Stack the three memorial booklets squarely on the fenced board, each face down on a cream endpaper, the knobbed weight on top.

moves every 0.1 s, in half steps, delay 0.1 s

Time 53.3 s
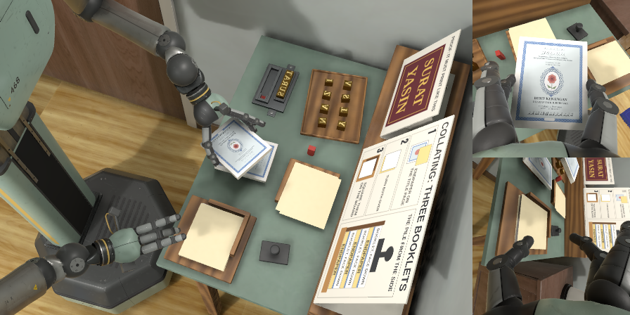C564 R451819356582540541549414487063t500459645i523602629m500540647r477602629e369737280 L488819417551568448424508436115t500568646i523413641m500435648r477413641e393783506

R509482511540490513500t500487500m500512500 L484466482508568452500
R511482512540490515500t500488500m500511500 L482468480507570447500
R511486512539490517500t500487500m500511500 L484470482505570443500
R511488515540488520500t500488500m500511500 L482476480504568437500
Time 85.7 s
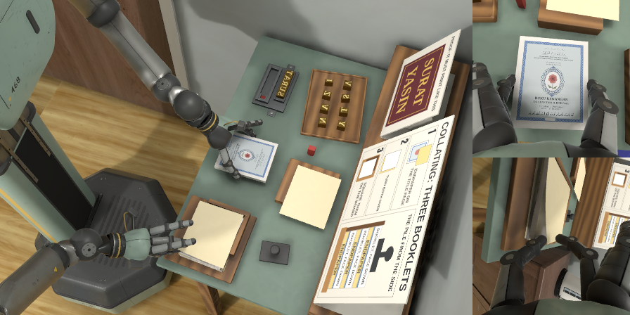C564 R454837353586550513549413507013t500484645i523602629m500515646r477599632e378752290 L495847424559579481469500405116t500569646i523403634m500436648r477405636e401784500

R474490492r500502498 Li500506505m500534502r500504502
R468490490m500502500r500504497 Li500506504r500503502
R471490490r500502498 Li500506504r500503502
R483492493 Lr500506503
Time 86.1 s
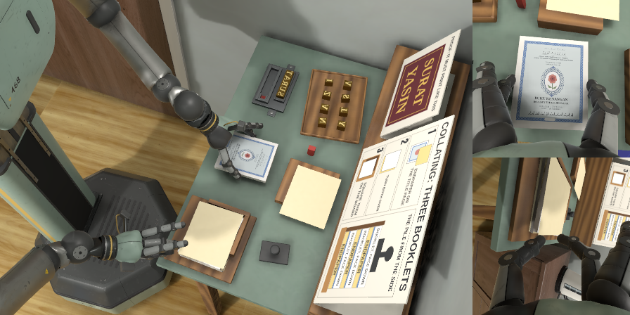C564 R449835351586550513549413508019t500481645i523602629m500518646r477603629e375750288 L495847424559579481469500405115t500568645i523410639m500436647r477410639e401784500

R494496498 Li500504502r500504502
Rr500503498 Lr500503502
Li500502501r500505502
Rr500502498 Li500504502r500504502
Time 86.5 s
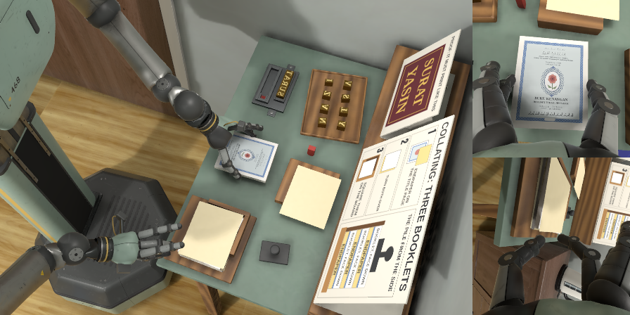C564 R448835350586550513549413507019t500481645i523602629m500518646r477602630e374749287 L495847424559579481469500405115t500568645i523415642m500436647r477415642e401784500

hold
Lr500503501
Li500503501
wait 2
R499484502 L499490502i500502501r500501501
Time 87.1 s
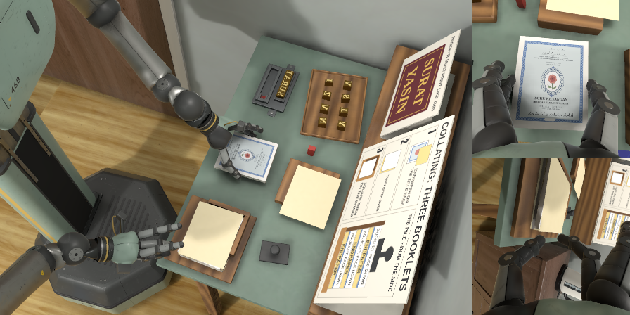C564 R448835350586550513549413507019t500481645i523602629m500518646r477603629e374749287 L495847424559579481469500405115t500568645i523421644m500436647r477421645e401784500

R499470502500498500500e501480488 L499478502
R499468504501494498500 L499466502
R503468507502490497500t500498500m500502500 L497456501498502499500
R504470508503486495500t500494500m500505500 L492448497497508498500
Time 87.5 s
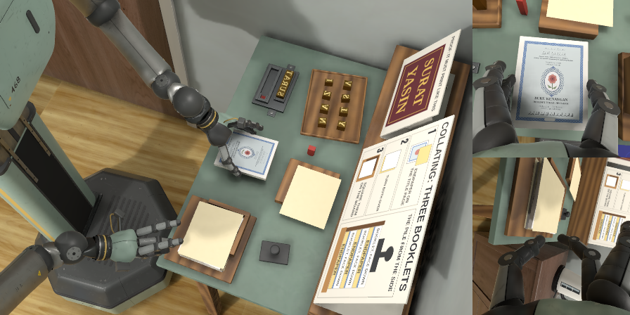C564 R448829351586549516549413508019t500481645i523602629m500518646r477603629e374746285 L495842424559579481469500405115t500568645i523422645m500436647r477422645e401784501

R504472508506486495500t500491500m500509500 L487442494492514497500e486496520
R505474511517488497500t500489500m500511500 L487442491489518495500
R506474509526492498500t500488500m500511500 L488442489488522492500
R508476510530492501500t500488500m500511500 L485448487496536485500
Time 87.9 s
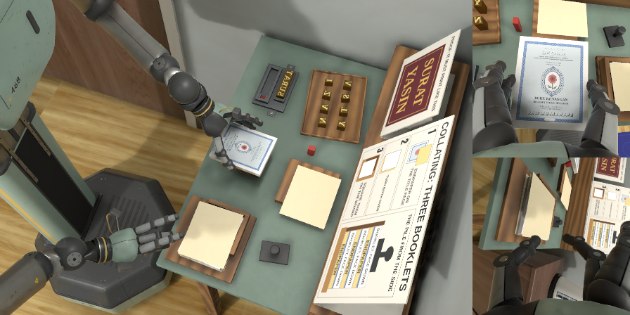C564 R450823353585545528545411505039t500471645i523602629m500528647r477603629e372740282 L493830422558575470458496409115t500568645i523422645m500436647r477422646e398783505

R508480510534492504500t500488500m500511500 L484452484505552479500
R509480511537492506500t500488500m500512500 L484456484509560472500e532468556
R511482512539492507500t500487500m500512500 L484458484511564466500e539462560
R510482514540492508500t500487500m500512500 L480460484511568459500e538460558
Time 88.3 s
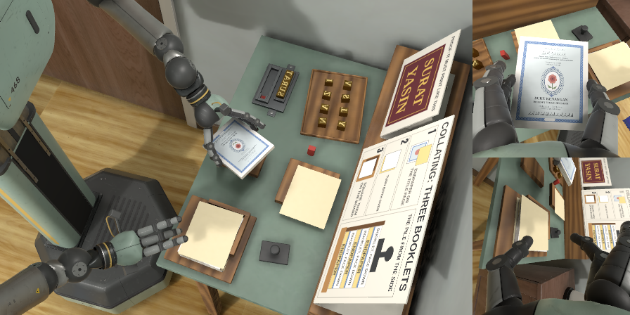C564 R452819355581538544549414484066t500458645i523602629m500541647r477603629e371736279 L490819417555567450427510432115t500568645i523422645m500436647r477422646e400779513

R510484514541490511500t500487500m500512500 L481464482512570455500
R510486514541490514500t500488500m500511500 L480466479512570447500
R511488512541488518500t500488500m500511500 L480470479509570441500
R511490512540488520500t500489500m500511500 L480474479507570437500
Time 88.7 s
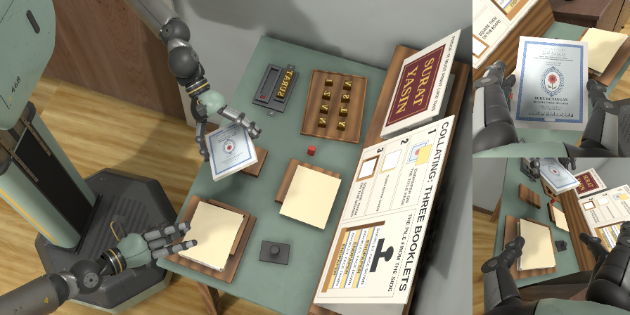C564 R454816359574529561559428462094t500444645i523602629m500556647r477603629e372735279 L486811412545554429413546480115t500568645i523422645m500436647r477422646e407770524

R510490514540488520500t500487500m500511500 L482476480505568433500
R510492514540486523500t500487500m500511500 L482478480502566429500
R511492512538486526500t500490500m500509500 L482482480500564425500
R510494514535486526500t500495500 L483486479495558422500
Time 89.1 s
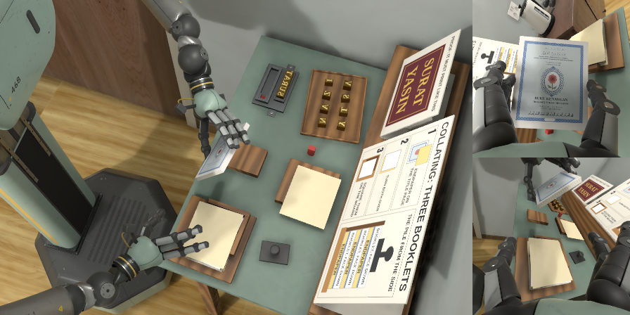C564 R457814362563520575574454451124t500429645i523602629m500571647r477603629e375736280 L482806407527539412449584521115t500568645i523422645m500436647r477422646e414765529

R511496512534486525500t500497500m500502500 L481488478492556419500
R508498513531484526500 L482490480489552420500
R508498513528484526500e530518516 L483492479486550421500
R509500511525484527500e532518517 L483496479484544421500
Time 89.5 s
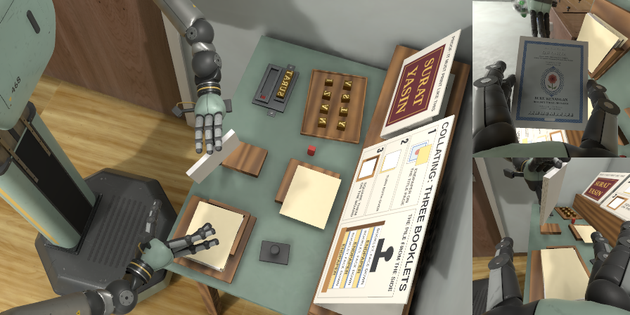C564 R459813365549512586586483453126t500424645i523602629m500574647r477603629e379739283 L478804402507523403517596524115t500568645i523422645m500436647r477422646e423763527

R509500511522484527500 L485498480480540423500
R508498510521486526500 L484498482478536427500
R506498509519488525500 L485498483477532431500
R503500509516488523500 L485500483475530434500
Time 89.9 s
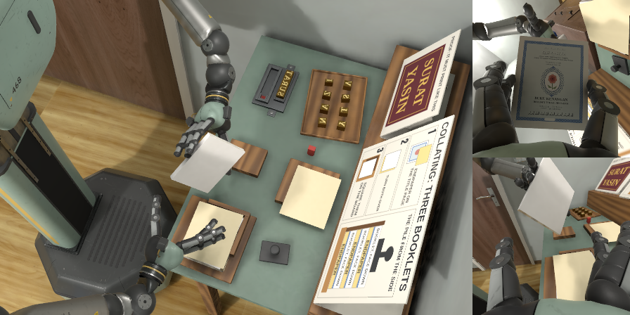C564 R461813367537506593592509462126t500424645i523602629m500574647r477603629e385743286 L474804397487511401571570498115t500568645i523422645m500436647r477422646e433762521

R504500508514490519500 L489500485474526439500
R504498505508494510500 L490498486476520447500
L491498489478518454500
L492498494488510472500
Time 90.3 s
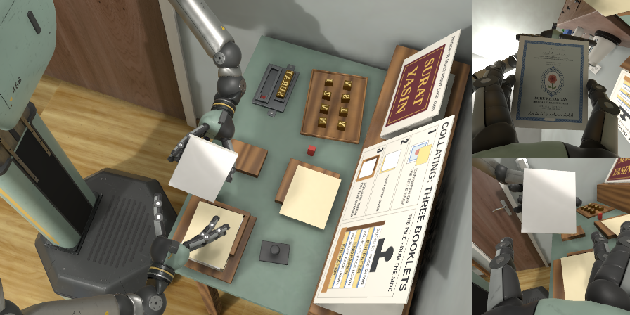C564 R462813368531502595593523470126t500424645i523602629m500574647r477603629e388747289 L472804393471502404591531473115t500568645i523422645m500436647r477422646e443760513

L496498499
L496498502500500500500
hold
hold
